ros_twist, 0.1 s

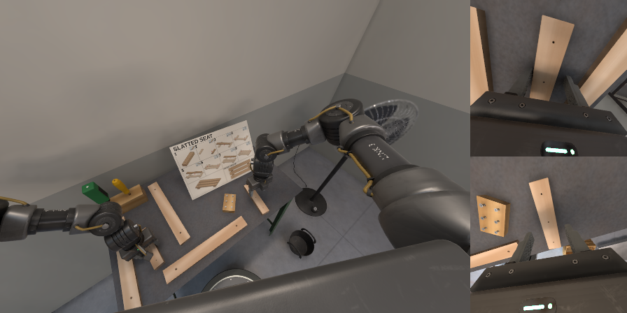R 488 -187 89, -1 0 -100, 31 -95 0, 62. L 338 320 15, 0 0 -100, -54 84 0, 63. Base. Camera 128 -14 770, 66 -12 -75, -17 -98 0

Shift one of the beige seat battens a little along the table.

right_twist: {linear: {x: 0.000, y: 0.000, z: 0.000}, angular: {x: 0.00, y: 0.00, z: 0.00}}
right_gripper: {position: 0.062}
left_twist: {linear: {x: 0.012, y: -0.018, z: -0.001}, angular: {x: 0.00, y: 0.00, z: 0.00}}
left_gripper: {position: 0.023}
cmd_vel: {linear: {x: 0.000, y: 0.000}, angular: {z: 0.00}}
